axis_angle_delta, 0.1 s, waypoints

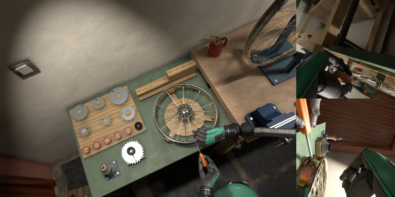R 554 -23 147, 83 36 -42, -25 92 31, 0, tips 21 44 80, 18 46 124, 6 44 75, -10 40 66, -23 39 60. L 440 7 56, 94 -28 17, 13 79 59, 11, tips 13 -32 124, 24 -58 125, 6 -58 125, -10 -43 56, -22 -41 51. Base. Camera 387 207 1181, 39 -13 -91, -54 -83 -11

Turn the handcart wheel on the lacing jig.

right position: 0.0 0.0 0.0; thumb: 0.0 0.0 0.0; index: -0.1 0.1 0.0; middle: 0.0 0.0 0.0; ring: 0.0 0.0 0.1; little: 0.0 0.0 0.0
left position: 0.1 0.0 0.0; rotation: -0.93 0.31 -0.22 2.2; gripper: 0.0; thumb: 0.4 -1.9 -0.6; index: -0.2 1.1 -0.4; middle: 0.0 1.0 -0.4; ring: 0.0 0.0 0.0; little: 0.0 0.0 0.0
base: 0.0 0.0 0.0
